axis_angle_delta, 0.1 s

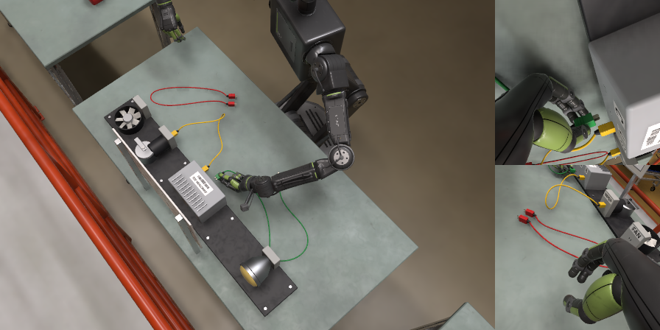R 424 -332 161, -28 14 -95, 45 90 0, 25, tips 15 27 124, 24 66 125, 6 67 125, -10 40 66, -21 39 60. L 517 306 56, 55 -83 -5, 5 -3 100, 8, tips 16 -35 124, 23 -58 126, 5 -58 125, -10 -43 56, -22 -42 51. Base. Camera 668 1031 1787, -14 -38 -91, -91 41 -3

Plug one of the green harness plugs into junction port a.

right position: 0.0 0.0 0.0; thumb: 0.0 0.0 0.0; middle: 0.0 0.0 0.0; ring: 0.0 0.0 0.0; little: 0.0 0.0 0.0
left position: 0.5 0.1 0.0; rotation: 0.99 -0.07 -0.14 0.3; gripper: 0.0; thumb: 0.2 -2.9 -1.3; index: -0.3 1.7 -0.7; middle: 0.0 1.2 -0.6; ring: 0.0 0.1 0.0; little: 0.1 0.0 0.0
base: 0.0 0.0 0.0
